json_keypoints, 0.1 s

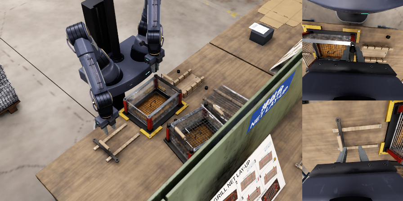R 390 -414 139, 0 1 -100, 0 100 1, 35. L 286 20 182, 0 0 -100, 0 100 0, 18. Base. Camera 1244 -926 1430, -48 46 -75, 71 70 -4
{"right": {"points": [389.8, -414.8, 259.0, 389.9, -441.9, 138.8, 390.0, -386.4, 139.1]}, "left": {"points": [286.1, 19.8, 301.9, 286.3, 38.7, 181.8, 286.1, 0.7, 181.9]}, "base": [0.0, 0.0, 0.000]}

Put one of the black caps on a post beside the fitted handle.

{"right": {"points": [391.5, -454.2, 240.4, 391.6, -481.5, 120.2, 391.7, -425.5, 120.6]}, "left": {"points": [286.1, 19.4, 302.3, 286.3, 29.5, 182.3, 286.2, 9.0, 182.3]}}
